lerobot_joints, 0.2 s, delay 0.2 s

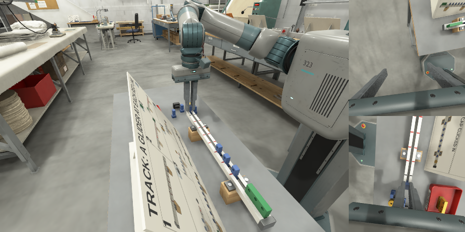R joints 116 38 -107 119 -72 80 -16, 504 -162 82, 0 0 -100, 100 5 0, 11. L joints 19 125 -2 118 128 -90 22, 348 492 240, 0 0 -100, 0 -100 0, 128. Torso joints 563. Base. Camera 686 381 416, -18 -82 -55, -97 23 -3
{"right_j1.pos": 116.4, "right_j2.pos": 38.1, "right_j3.pos": -106.9, "right_j4.pos": 119.2, "right_j5.pos": -72.0, "right_j6.pos": 80.4, "right_j7.pos": -16.2, "right_grip.pos": 9, "left_j1.pos": 18.8, "left_j2.pos": 124.6, "left_j3.pos": -2.1, "left_j4.pos": 118.3, "left_j5.pos": 127.8, "left_j6.pos": -90.2, "left_j7.pos": 21.9, "left_grip.pos": 100, "t1.pos": 563.3, "forward.pos": 0.0, "left.pos": 0.0, "turn_left.pos": 0.0}

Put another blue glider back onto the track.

{"right_j1.pos": 115.5, "right_j2.pos": 26.6, "right_j3.pos": -105.2, "right_j4.pos": 115.8, "right_j5.pos": -70.7, "right_j6.pos": 77.9, "right_j7.pos": -8.8, "right_grip.pos": 0, "left_j1.pos": 18.9, "left_j2.pos": 124.5, "left_j3.pos": -2.2, "left_j4.pos": 118.4, "left_j5.pos": 127.7, "left_j6.pos": -90.1, "left_j7.pos": 21.9, "left_grip.pos": 100, "t1.pos": 564.4, "forward.pos": -0.1, "left.pos": 0.1, "turn_left.pos": 0.0}
